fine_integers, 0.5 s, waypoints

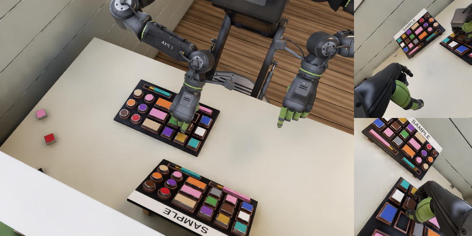R 506 6 30, 0 -3 -100, 100 1 0, 14, tips 16 27 124, 15 68 125, 6 45 63, -10 43 55, -22 42 50. L 390 271 123, 0 0 -100, -100 0 0, 48, tips 15 -4 125, 15 -89 125, 6 -44 74, -10 -40 66, -22 -39 59. Base. Camera 1008 226 965, -47 -24 -85, -45 89 0
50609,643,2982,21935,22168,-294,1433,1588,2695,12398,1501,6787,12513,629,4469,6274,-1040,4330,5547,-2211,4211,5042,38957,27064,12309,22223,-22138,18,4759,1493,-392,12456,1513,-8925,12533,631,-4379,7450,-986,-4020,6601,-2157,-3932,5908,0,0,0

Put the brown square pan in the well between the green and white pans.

50650,581,2974,21922,22160,-319,1777,1588,2495,12398,1501,7087,12513,628,4471,6266,-1016,4273,5571,-2152,4161,5065,38929,26967,12364,22227,-22153,11,4742,1490,-403,12458,1491,-8911,12521,608,-4397,7374,-989,-4029,6581,-2138,-3930,5910,4,4,-1
